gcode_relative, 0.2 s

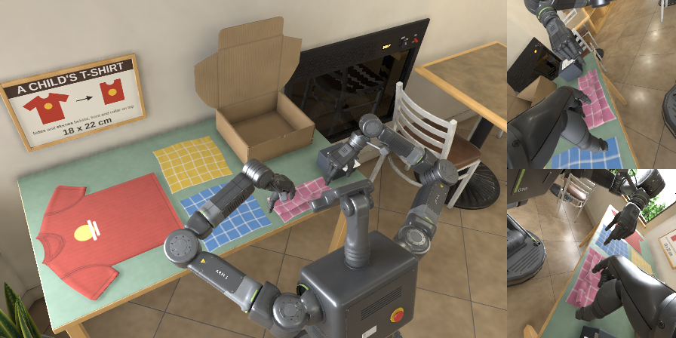R 453 -239 107, 0 0 -100, 2 100 0, 55, tips 16 -1 125, 15 95 126, 6 43 74, -10 40 66, -21 39 59. L 462 -1 97, 0 0 -100, -14 99 0, 57, tips 16 3 125, 15 -95 126, 6 -44 74, -10 -40 66, -21 -40 59. Base. Camera -236 574 1157, 59 -38 -71, -51 -86 4

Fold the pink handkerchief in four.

T1 G91 G1 X0.2 Y1.8 Z-8.8 A0.0 B0.0 C0.0 S49.5
T1 M100 (thumb) 0.1 3.8 -0.2
T1 M100 (index) 0.0 -3.4 -0.3
T1 M100 (little) -1.0 0.5 0.0
T2 G91 G1 X-2.4 Y-7.7 Z-6.3 A0.0 B0.0 C0.0 S52.3
T2 M100 (thumb) -0.4 -3.8 0.5
T2 M100 (index) -0.4 3.9 0.4
T2 M100 (ring) 0.0 0.0 1.1
